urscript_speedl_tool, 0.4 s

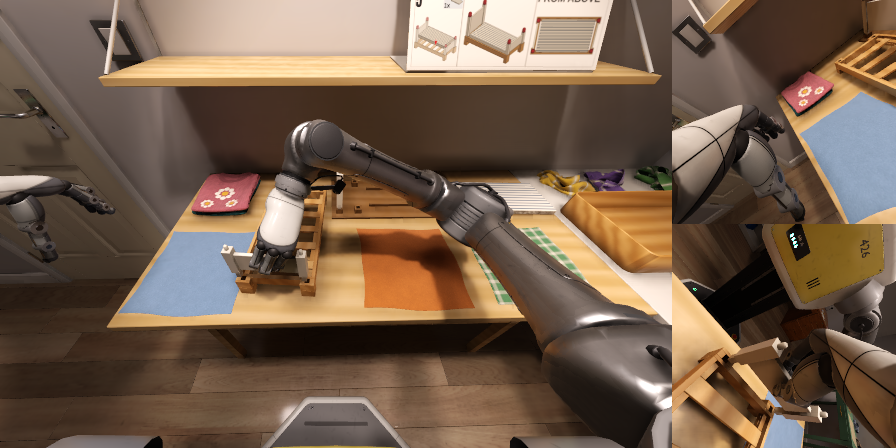R -130 373 263, -46 89 0, -1 -1 -100, 2, tips 17 40 135, 25 58 136, 6 58 135, -11 58 130. L -492 316 297, 0 100 0, 0 0 -100, 104, tips 9 10 133, 25 -112 135, 6 -113 135, -11 -113 131. Base. Head 0 45. Camera 1276, 0 71 70, 100 0 0

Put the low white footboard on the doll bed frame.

speedl(in_tool([0.001, 0.000, 0.004, -0.01, 0.00, 0.00]), a=5) # right
rq_move(255) # right
set_thumb([0.000, -0.002, 0.000]) # right
set_index([0.000, 0.000, 0.000]) # right
set_middle([0.000, 0.000, 0.000]) # right
set_ring([0.001, 0.004, 0.001]) # right
speedl(in_tool([0.000, 0.000, 0.000, 0.00, 0.00, 0.00]), a=5) # left
rq_move(0) # left
set_thumb([0.000, 0.000, 0.000]) # left
set_index([0.000, 0.000, 0.000]) # left
set_middle([0.000, 0.000, 0.000]) # left
set_ring([0.000, 0.000, 0.000]) # left
set_base([0.000, 0.000, 0.000])
set_head([0.00, 0.00])
